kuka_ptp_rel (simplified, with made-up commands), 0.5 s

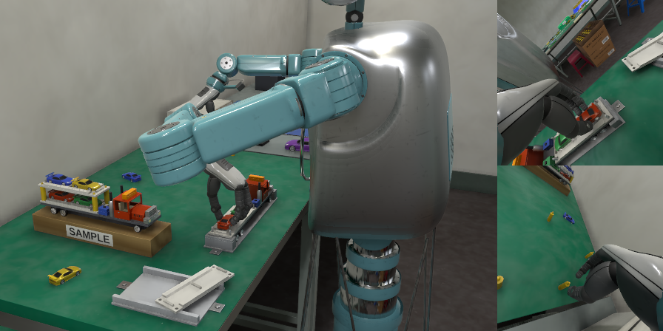R joints 72 49 -63 69 95 -59 -42, 607 -315 66, 0 0 -100, 64 77 0, 12, tips 15 28 125, 15 66 126, 6 43 74. L joints 78 49 -88 121 106 -97 -107, 289 209 57, 0 0 -100, 100 0 0, 21, tips 15 -27 124, 24 -63 126, 7 -64 125. Torso joints 265. Base. Camera -141 1202 589, 34 -87 -36, -93 -36 1

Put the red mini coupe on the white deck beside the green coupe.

R: PTP_REL {A1 -0.17, A2 -0.15, A3 -0.01, A4 -0.18, A5 -0.04, A6 0.18, A7 -0.12}
R: GRIP(12.0)
L: PTP_REL {A1 -0.65, A2 -0.19, A3 -0.32, A4 -0.51, A5 -0.83, A6 0.37, A7 -0.45}
L: GRIP(6.3)
L: SET_thumb({thumb_x 0.1, thumb_y 2.7, thumb_z 0.4})
L: SET_index({index_x 0.5, index_y -2.1, index_z 0.5})
L: SET_middle({middle_x 0.2, middle_y -1.6, middle_z 0.1})
